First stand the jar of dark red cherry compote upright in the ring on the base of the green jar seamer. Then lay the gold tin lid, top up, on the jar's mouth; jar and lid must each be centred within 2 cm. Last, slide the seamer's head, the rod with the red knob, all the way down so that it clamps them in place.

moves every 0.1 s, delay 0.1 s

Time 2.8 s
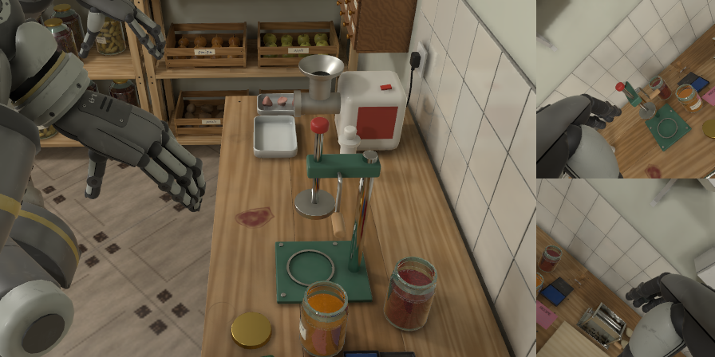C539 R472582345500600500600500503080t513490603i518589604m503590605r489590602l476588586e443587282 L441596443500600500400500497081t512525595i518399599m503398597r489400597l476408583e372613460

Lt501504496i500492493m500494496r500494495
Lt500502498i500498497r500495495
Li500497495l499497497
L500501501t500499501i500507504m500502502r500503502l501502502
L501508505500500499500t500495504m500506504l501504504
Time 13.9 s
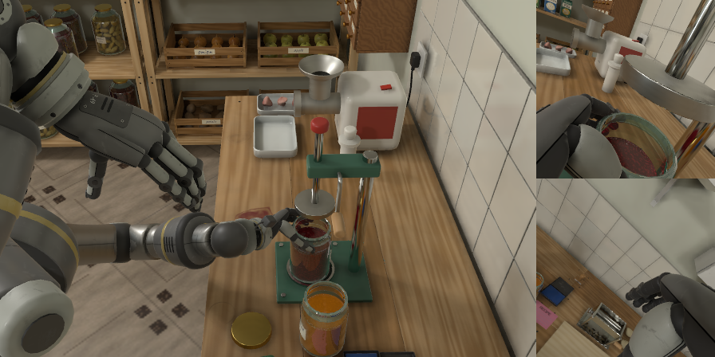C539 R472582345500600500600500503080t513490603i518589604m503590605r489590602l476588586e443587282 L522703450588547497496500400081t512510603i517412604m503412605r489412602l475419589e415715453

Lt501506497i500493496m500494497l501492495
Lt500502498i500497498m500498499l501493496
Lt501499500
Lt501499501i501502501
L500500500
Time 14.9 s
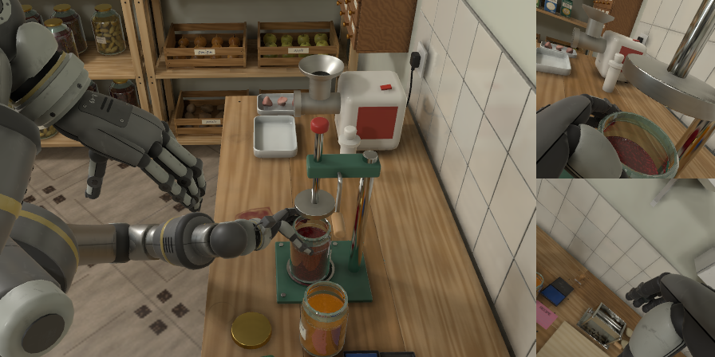C539 R472582345500600500600500503080t513490603i518589604m503590605r489590602l476588586e443587282 L521703450588547496496500400081t513516600i518405601m503405602r490404599l476407582e414716453

L467499503502500502500t500496502i500502501m500501501e470493512
L457501500502500502500t500485505i499507503m500505502e462492513
L460506487503499504500t500498501i500502501m500501501r500501501l500501500e471499505
L469514471504499505500t500497501i500503502m500502501l500501500e486507494
L477518460505499506500t500490502i500507502m500504501e498514486
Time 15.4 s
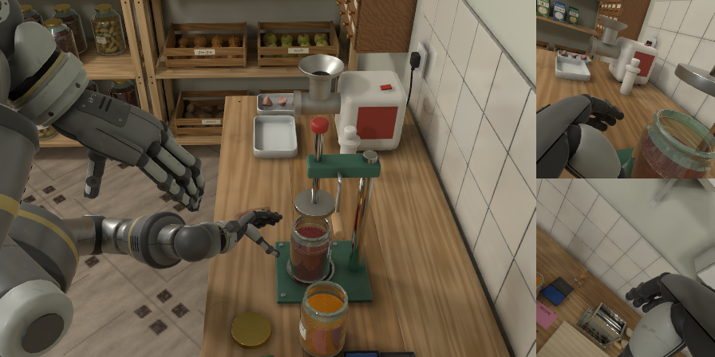C539 R472582345500600500600500503080t513490603i518589604m503590605r489590602l476588586e443587282 L502705446586552499497504400081t513511602i518408602m503406603r490406600l477409583e399713457

L480520456505499506500t500502499i500499499m500501500e506519480
L482520454504499506500m500499500l499497498e509521477
L483521454504499506500i500495498l499497498e510522474
L484521456505499505500t500504499e504526465
L484519459504499505500l499498498e495530453
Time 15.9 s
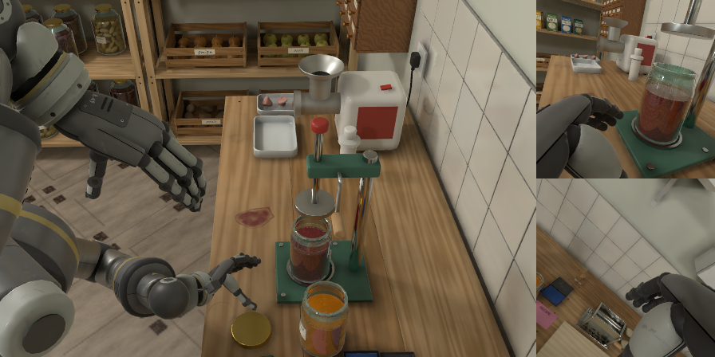C539 R472582345500600500600500503080t513490603i518589604m503590605r489590602l476588586e443587282 L492717422579561506498513401081t513513601i518407602m503406603r490406600l477409584e401724446

L487515467503499504500e490526454
L491510477502500503500e490517466
L496506489501500502500e494508482
hold
hold
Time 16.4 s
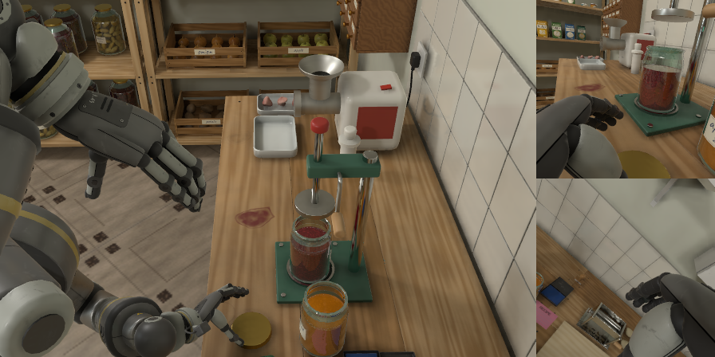C539 R472582345500600500600500503080t513490603i518589604m503590605r489590602l476588586e443587282 L487723409576565510498517401081t513515601i518407602m503406603r490406600l476410584e398735426

hold
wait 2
L505505500e497503492
L510512500e494506485
L510518500e494504489
L508520500
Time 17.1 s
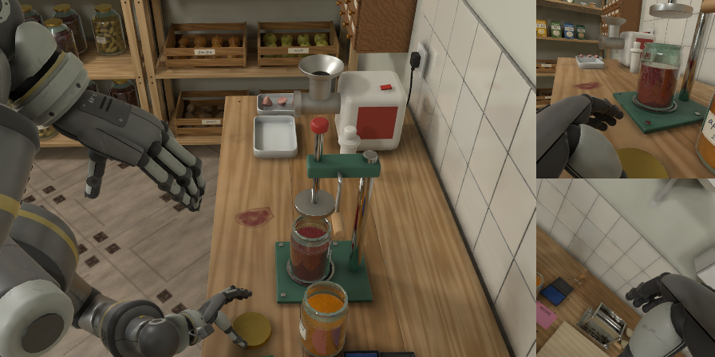C539 R472582345500600500600500503080t513490603i518589604m503590605r489590602l476588586e443587282 L489725409576565510498517401081t513515601i518407602m503406603r490406600l476410584e397736423

L505517500
L502513500
L500507500
hold
hold
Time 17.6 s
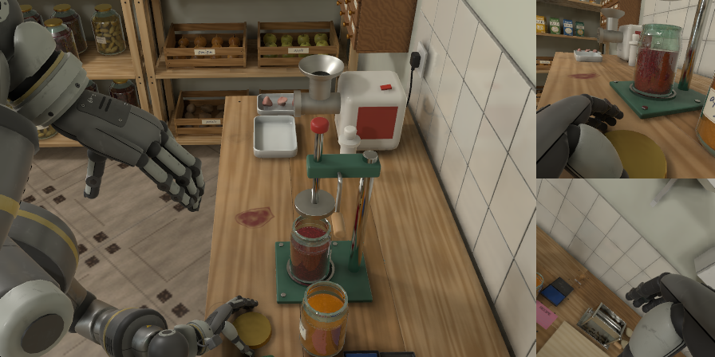C539 R472582345500600500600500503080t513490603i518589604m503590605r489590602l476588586e443587282 L491733409576565509498517401081t516515601i518407602m503406603r490406600l476410584e395736422

Lt496498501i500499500m500502501r500503501l500503502
Lt497494502i500503502m500505502r500506502l500505503
Lt497491503i500506503m500508502r500509502l500505503
Lt497494502i500510503m500505501r500504501l500504502
Li500504502m500504501r500504501
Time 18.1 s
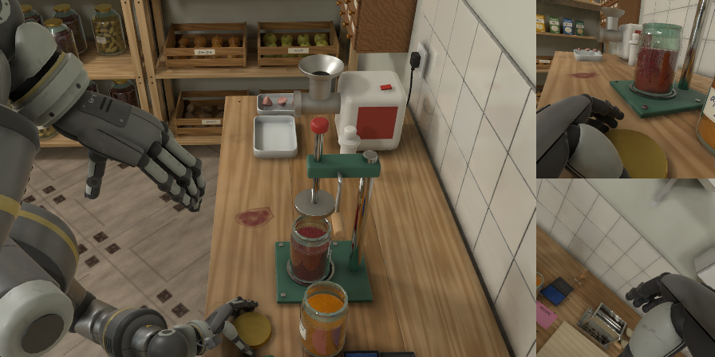C539 R472582345500600500600500503080t513490603i518589604m503590605r489590602l476588586e443587282 L491733409576565509498516401081t516513602i518409603m503411605r490410602l477415587e395736422

Li500501501m500504500r499505500
Lt496497501i500503500
hold
Lt497494501
Lt497495501i500497500m500499500
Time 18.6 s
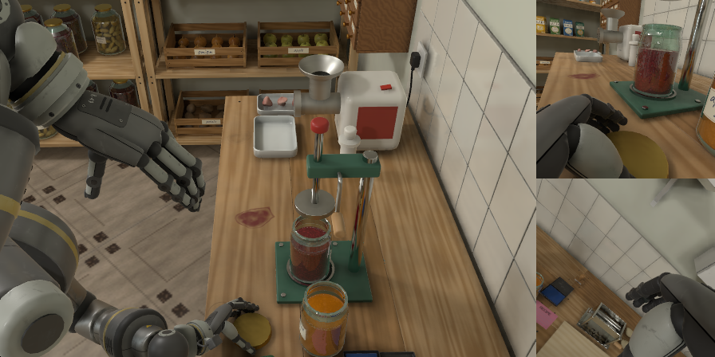C539 R472582345500600500600500503080t513490603i518589604m503590605r489590602l476588586e443587282 L491733409576565510498517401080t516510603i518417605m504417605r490414601l478418589e395736422

hold
Lt496494501i500501500m500502500
hold
Li500502500
Lr499508501l499503502
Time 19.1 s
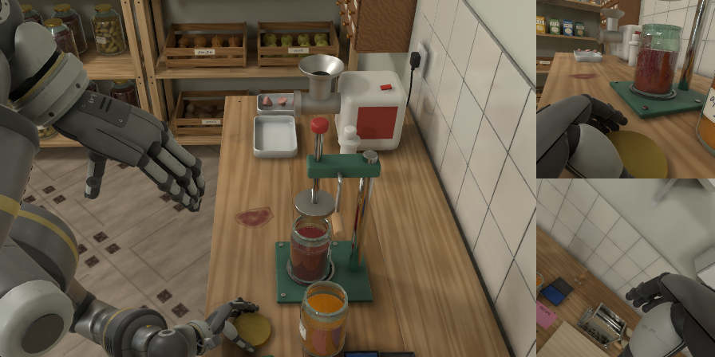C539 R472582345500600500600500503080t513490603i518589604m503590605r489590602l476588586e443587282 L491733409576565510498517401077t516507604i518417606m504416605r490415601l478418589e395736422

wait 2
Lt497496501m500503500r499502501
L500501499
L500499499
L501497500500500500500r500501500
L500492500
L500486500t500496500m500501500
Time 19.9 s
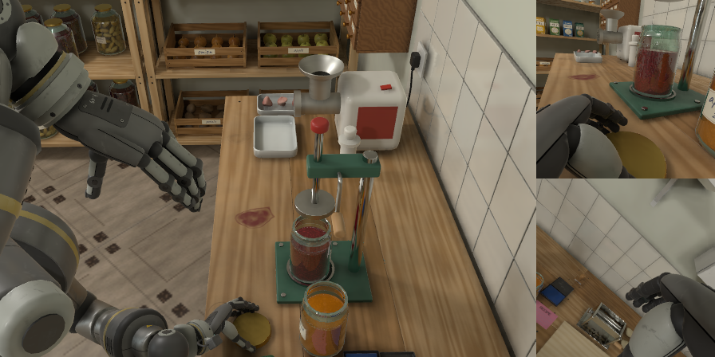C539 R472582345500600500600500503080t513490603i518589604m503590605r489590602l476588586e443587282 L491732409576565510498517402076t514506604i518417605m504418605r489416602l477421590e395737422

L500484500t499496500e509500501
L500485500
L500492500
L500497500t499498501
hold
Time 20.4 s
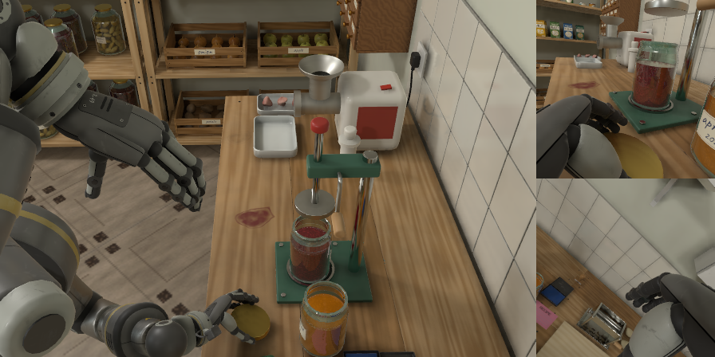C539 R472582345500600500600500503080t513490603i518589604m503590605r489590602l476588586e443587282 L491725409576565510498517402074t514505604i518417605m504418605r489415601l477421590e399737422

hold
Lt499500500m500499501l500496498
hold
Lm500499500
Ll500499500
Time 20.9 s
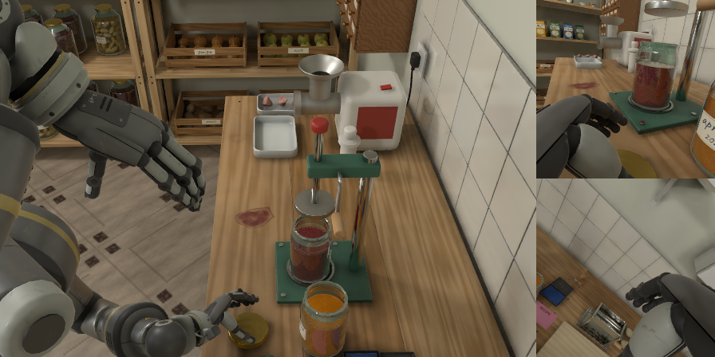C539 R472582345500600500600500503080t513490603i518589604m503590605r489590602l476588586e443587282 L491725409576565510498517402074t512504605i518417605m504418606r490417602l477418589e399737422

Lt500504499i500496499m500495499r500495500l500497499
Lt500508498i500493498m500492499r500492500l499494497
Lt500510497i500490497m500490498r500490498l500496497
Ll500497498
Ll500496497
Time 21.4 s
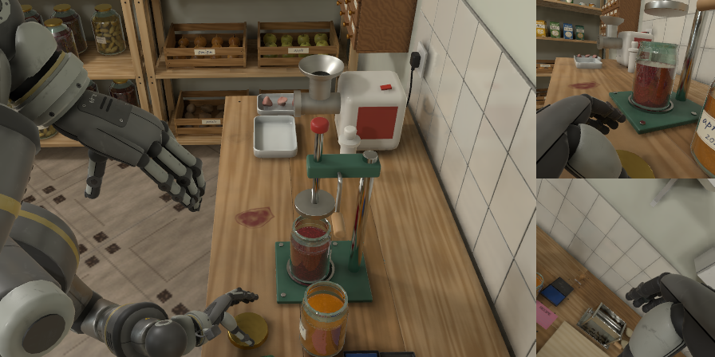C539 R472582345500600500600500503080t513490603i518589604m503590605r489590602l476588586e443587282 L491725409576565510498517402081t512511603i518410604m504410604r490410602l477413586e399737422

hold
L499503500t500501499
L498508500
L497512500
L497514500
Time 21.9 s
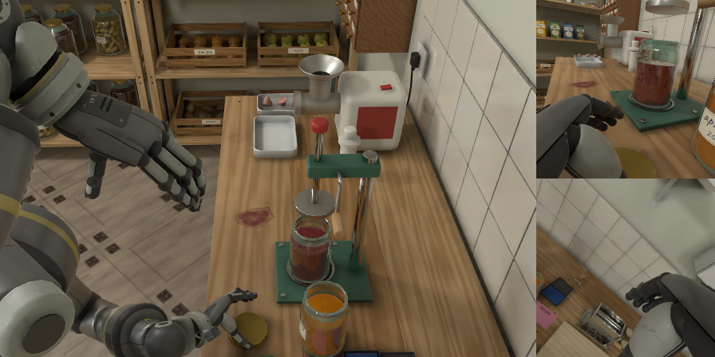C539 R472582345500600500600500503080t513490603i518589604m503590605r489590602l476588586e443587282 L491727409576565510498517402081t512514601i518407602m504407603r490406600l477409583e397737422

L498514500
L500512500
L500508500
hold
L501503500
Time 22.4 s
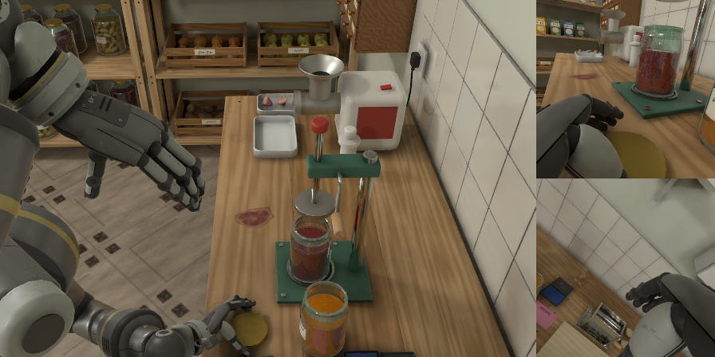C539 R472582345500600500600500503080t513490603i518589604m503590605r489590602l476588586e443587282 L490733409576564510498517401081t515515601i518407602m504407603r490406600l476409583e393736422

Lt496500500
Lt497497502i500506503m500503502r500503502l500503503
Lt496493503i500507503m500506502r500506502l500506504
Lt496490503m500510502r500509502l500508505
Lt496493502i500503501m500505501r500504501l500502502
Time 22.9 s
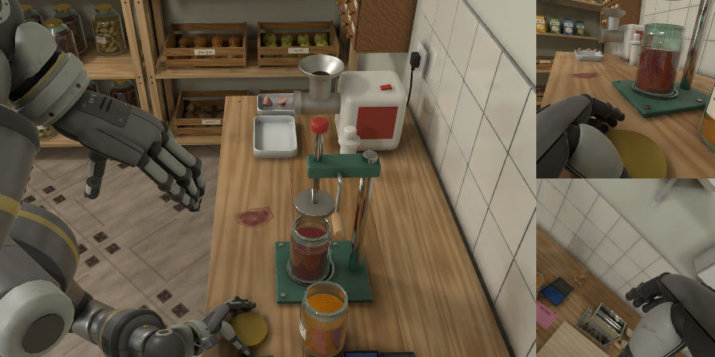C539 R472582345500600500600500503080t513490603i518589604m503590605r489590602l476588586e443587282 L490733409576564509498516401081t516514602i518411604m504409605r490409601l476411585e393736422

Li500505500m500504500r499504501
Li500504500m500502500r499505500l500501501
Ll500502501
hold
Lt496494501r499503501
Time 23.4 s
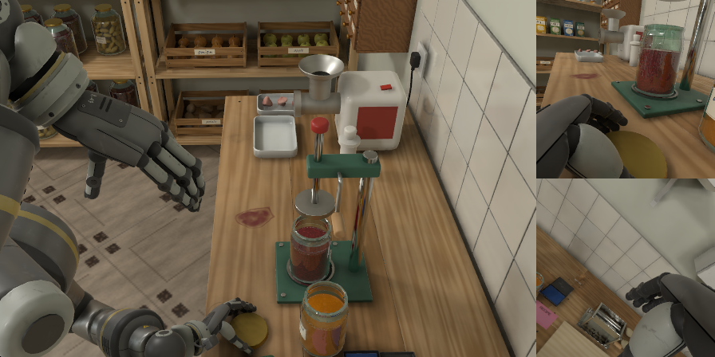C539 R472582345500600500600500503080t513490603i518589604m503590605r489590602l476588586e443587282 L490733409576564510498517401080t517510603i518418605m504417605r490414601l477416588e393736422

Lt496493502i500501501
hold
Li500501500
Li500502500m500501500r499509500l500506503
hold
Lr499504501
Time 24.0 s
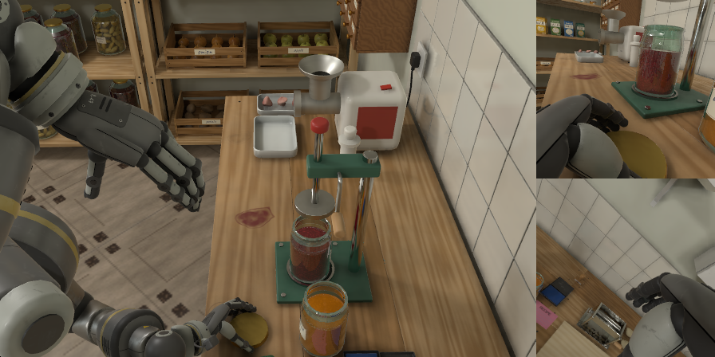C539 R472582345500600500600500503080t513490603i518589604m503590605r489590602l476588586e443587282 L490733409576564510498517402076t517507605i517419606m504416605r490416601l478418589e393736422

hold
hold
L501502500r499501500
L501501500e502499503
L501500500
L500498500
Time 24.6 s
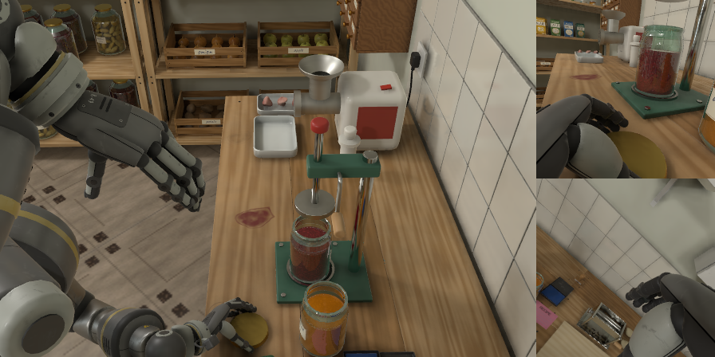C539 R472582345500600500600500503080t513490603i518589604m503590605r489590602l476588586e443587282 L490732409576565510498518402076t516507605i517420606m504417605r490416602l478420590e394736422

L500492500
L500486500r500502501
L500484500l499500500
L500485500
L500491500r501501500
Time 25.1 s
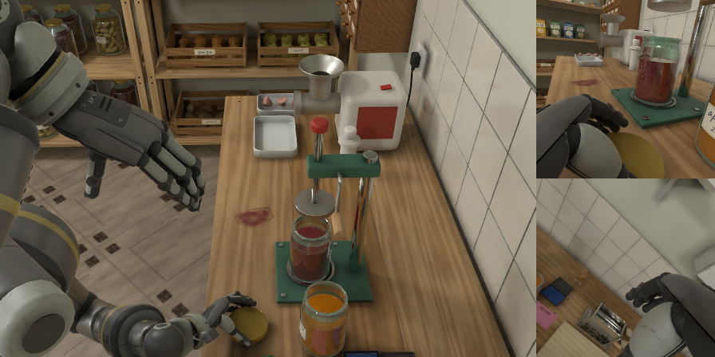C539 R472582345500600500600500503080t513490603i518589604m503590605r489590602l476588586e443587282 L490727409576565510498517402075t513506605i517420606m504417605r489415602l477422591e396737422

hold
L500500500
hold
hold
Lt499500500i500497499m500498500r500499500l500495498
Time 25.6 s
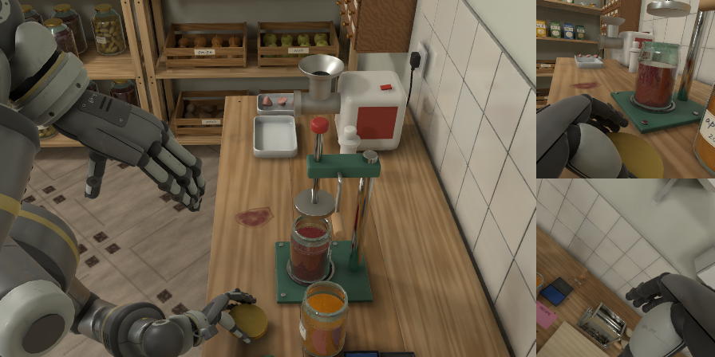C539 R472582345500600500600500503080t513490603i518589604m503590605r489590602l476588586e443587282 L490725409576565510498517402075t513506605i517420606m504417605r489414602l477423591e397737421

Lt499505498i500491498m500493499r500495499l499490495
Lt500509497i500488497m500490498r500494499l499487493
Lt500508497i500491497r500493499
Lr500496499
Li500498499l500495497
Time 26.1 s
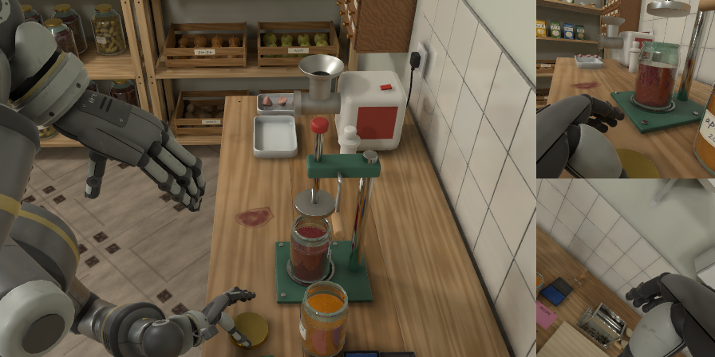C539 R472582345500600500600500503080t513490603i518589604m503590605r489590602l476588586e443587282 L490725409576565510498517402081t513513602i518408603m504407604r489407601l476411585e397737421

hold
L500501501
L499504505l500501500
L499508510l500501501e493496511
L499512511e490495513
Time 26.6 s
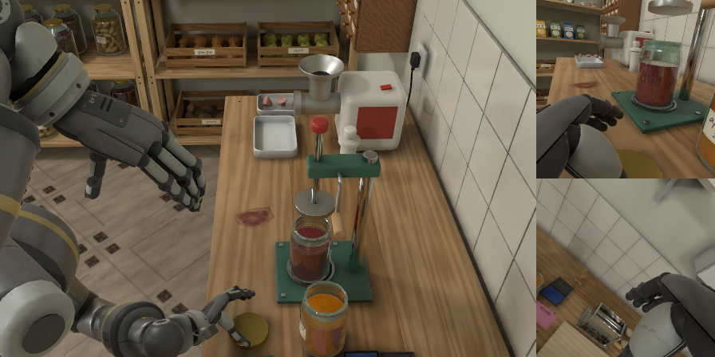C539 R472582345500600500600500503080t513490603i518589604m503590605r489590602l476588586e443587282 L490726411576565510498517402081t513515601i518407602m504407603r489406600l477409583e396736422

L499515510e489496509
L499515505e490498505
L499513502
L500510500l500499499
L501507500t492494503i500505503m500503502r500503502l500505503
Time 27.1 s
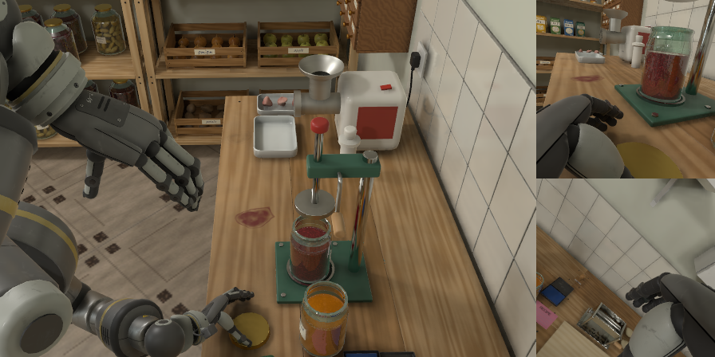C539 R472582345500600500600500503080t513490603i518589604m503590605r489590602l476588586e443587282 L489732414576564509498516401081t522516601i518407602m504407603r489406600l477409583e391735426

Lt491493503i500506503m500507502r500506502l500507504
Lt490492503m500510502r500509502
Lt489492502i500504501m500505500r500504501l499502501
Li500504501m500504500r500505500l499500500
Lt489493502i500505500r500504500
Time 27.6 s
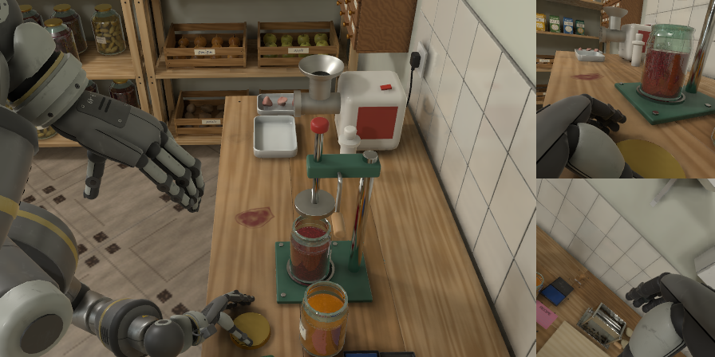C539 R472582345500600500600500503080t513490603i518589604m503590605r489590602l476588586e443587282 L489732414576564508498516401081t523513602i518414605m504415605r490413602l478418589e391735426

Lt490495502i500501500m500501500r500507500l499501501
hold
Lt491492502i500501500m500501500r499501501l499499499
Li500502500r499500501
Lt490491502l499498499
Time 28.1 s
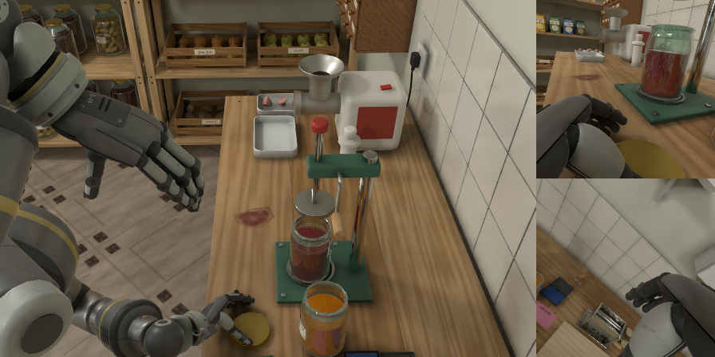C539 R472582345500600500600500503080t513490603i518589604m503590605r489590602l476588586e443587282 L489732414576564509498516401081t523512603i517417605m504417605r490417602l477418589e391735426

Lt489489502l498496498
Lt487489502l499499500
Lt486490501r498501500l500501501
Lt485492501l500501501
Lt483493500l500502501
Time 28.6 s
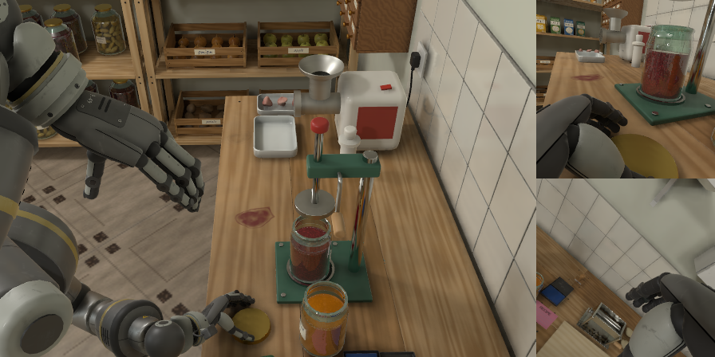C539 R472582345500600500600500503080t513490603i518589604m503590605r489590602l476588586e443587282 L489732414576564509498516401072t523502604i517418605m504417605r490416602l476416588e391735426

Lt483494500
Lt482495500
Lt480496500
Lt479498499r499501500
L501505500t478500498
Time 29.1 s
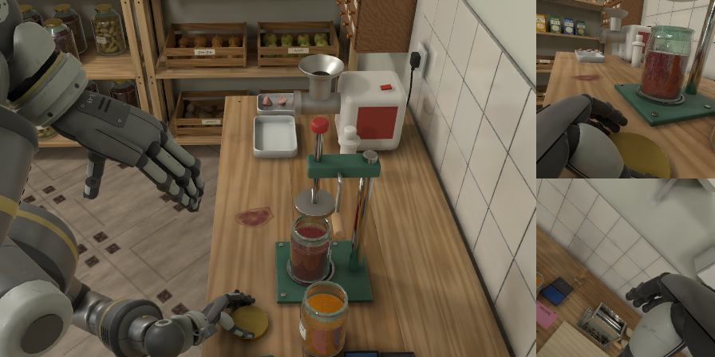C539 R472582345500600500600500503080t513490603i518589604m503590605r489590602l476588586e443587282 L489732414577564509498516401067t521497605i517418605m504417605r489417602l476417588e391735426

L501505500t476503497r500501500
L501504500t476503497r501500500
L501503500t476504497
L500499500t477505496
L499493500t478507495
